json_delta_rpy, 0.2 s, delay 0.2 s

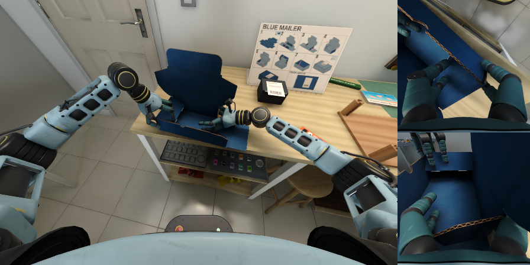R 541 -37 829, 33 89 -33, 94 -34 1, 95, tips 19 -56 131, 19 56 131, -19 57 131, -19 -56 131. L 510 142 854, 12 -34 -93, -30 88 -36, 53, tips 19 37 131, 19 -32 131, -19 -39 131, -19 34 131. Base. Head 0 53. Camera 123 -1 1267, 60 0 -80, 0 -100 0

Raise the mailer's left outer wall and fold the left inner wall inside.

{"right": {"ring": {"ring_x": 0.0, "ring_y": -0.8, "ring_z": -0.9}}, "left": {"position": {"x": 1.1, "y": 4.2, "z": -2.5}, "rotation": {"roll": 4.3, "pitch": 1.0, "yaw": -4.6}, "grip": 0.34, "index": {"index_x": 0.0, "index_y": 1.3, "index_z": -0.1}, "middle": {"middle_x": 0.0, "middle_y": 1.2, "middle_z": 0.0}, "ring": {"ring_x": 0.0, "ring_y": -3.2, "ring_z": -0.2}}}
